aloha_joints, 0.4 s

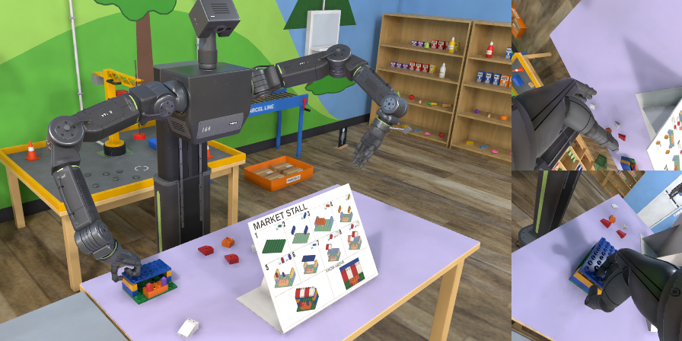R joints -17 83 -27 85 129 -58 -119, 270 -460 52, -3 -3 -100, 1 100 -3, 11, tips 15 23 90, 15 56 91, 5 37 62, -9 34 55, -18 33 50. L joints 122 50 -146 79 141 -81 120, 496 309 301, 2 -80 -60, 53 -50 69, 81, tips 13 10 103, 18 -89 104, 3 -90 105, -11 -90 102, -24 -88 86. Torso joints 773. Base. Camera 1355 -1003 865, -67 64 -37, 68 73 3
[2.133, 0.878, -2.544, 1.386, 2.463, -1.410, 2.098, 1.00, 0.013, 0.010, 0.103, 0.018, -0.089, 0.104, 0.003, -0.090, 0.105, -0.011, -0.090, 0.102, -0.024, -0.088, 0.086, -0.299, 1.446, -0.465, 1.479, 2.246, -1.005, -2.077, 0.13, 0.015, 0.023, 0.090, 0.015, 0.056, 0.091, 0.005, 0.037, 0.062, -0.009, 0.034, 0.055, -0.018, 0.033, 0.050, 0.773, 0.000, 0.000, 0.000]

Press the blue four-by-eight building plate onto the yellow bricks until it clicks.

[2.125, 0.868, -2.540, 1.376, 2.468, -1.411, 2.098, 1.00, 0.013, 0.010, 0.103, 0.018, -0.089, 0.104, 0.003, -0.089, 0.105, -0.011, -0.090, 0.102, -0.024, -0.088, 0.086, -0.250, 1.375, -0.474, 1.425, 2.174, -1.040, -2.067, 0.14, 0.015, 0.023, 0.090, 0.014, 0.057, 0.092, 0.005, 0.037, 0.062, -0.009, 0.034, 0.056, -0.018, 0.033, 0.050, 0.773, 0.000, 0.000, 0.000]
